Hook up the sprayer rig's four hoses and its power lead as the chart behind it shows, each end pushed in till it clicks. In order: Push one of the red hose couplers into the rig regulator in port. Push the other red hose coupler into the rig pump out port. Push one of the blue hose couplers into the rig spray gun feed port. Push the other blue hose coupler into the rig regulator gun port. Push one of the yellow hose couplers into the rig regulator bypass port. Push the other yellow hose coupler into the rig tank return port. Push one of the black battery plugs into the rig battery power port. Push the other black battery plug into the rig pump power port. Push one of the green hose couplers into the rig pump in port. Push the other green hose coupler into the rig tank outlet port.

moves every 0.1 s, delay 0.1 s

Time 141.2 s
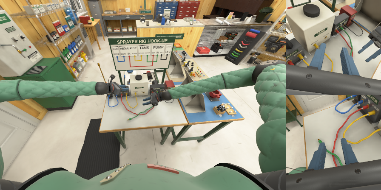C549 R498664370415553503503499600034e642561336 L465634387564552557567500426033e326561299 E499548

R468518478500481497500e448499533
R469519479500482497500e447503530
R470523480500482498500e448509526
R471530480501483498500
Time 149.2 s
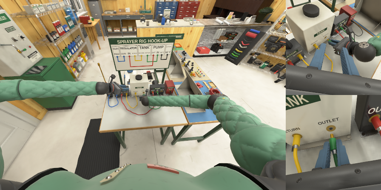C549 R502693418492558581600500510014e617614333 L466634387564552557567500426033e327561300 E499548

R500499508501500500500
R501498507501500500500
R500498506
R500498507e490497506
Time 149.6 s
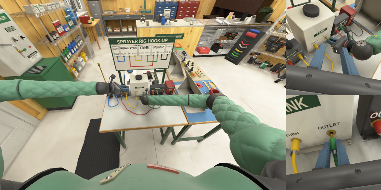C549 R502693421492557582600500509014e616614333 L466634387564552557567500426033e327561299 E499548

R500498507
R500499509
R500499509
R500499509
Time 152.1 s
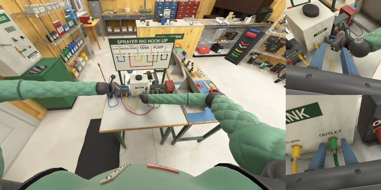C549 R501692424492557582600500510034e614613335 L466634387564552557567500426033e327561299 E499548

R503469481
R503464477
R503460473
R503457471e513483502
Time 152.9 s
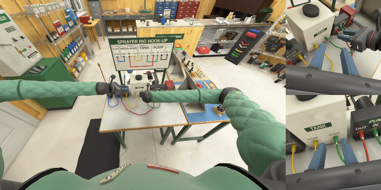C549 R503662405492557582600500510034e627602334 L466634387564552557567500426033e327561300 E499548

R502480485
R501489492
R501495497
hold
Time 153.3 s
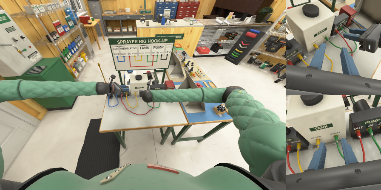C549 R503656400492557582600500510034e629599334 L466634387564552557567500426033e327561300 E499548

hold
hold
hold
hold
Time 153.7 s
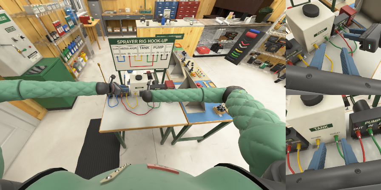C549 R503656400492557582600500510034e630599333 L466634387564552557567500426033e327561300 E499548

hold
hold
hold
hold
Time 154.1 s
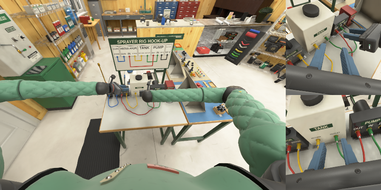C549 R503656400492557582600500510034e630599333 L466634387564552557567500426033e327561300 E499548

done
